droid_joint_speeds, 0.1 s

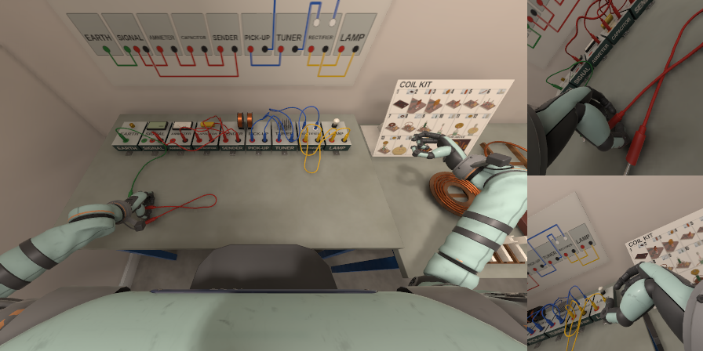R joints 5 23 44 108 105 -90 56, 429 -410 196, 40 85 -34, 91 -42 0, 11, tips 15 23 91, 14 56 91, 5 36 62. L joints -21 70 -12 126 36 -53 67, 311 385 -1, 0 0 -100, -100 -5 0, 11, tips 15 -23 91, 15 -56 92, 5 -37 63. Torso joints 286. Base. Head 0 55. Camera 104 0 577, 50 0 -86, 0 -100 0

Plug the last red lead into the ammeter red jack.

[0.00, 0.00, 0.00, 0.00, 0.00, 0.00, 0.00, 0.86, 0.000, 0.000, 0.000, 0.000, 0.000, 0.000, 0.000, 0.000, 0.000, 0.00, 0.00, 0.00, 0.00, -0.01, 0.01, 0.00, 0.87, -0.006, -0.018, 0.002, 0.004, 0.014, 0.000, 0.000, 0.000, 0.000, 0.000, 0.000, 0.000, 0.00, 0.00, 0.00]
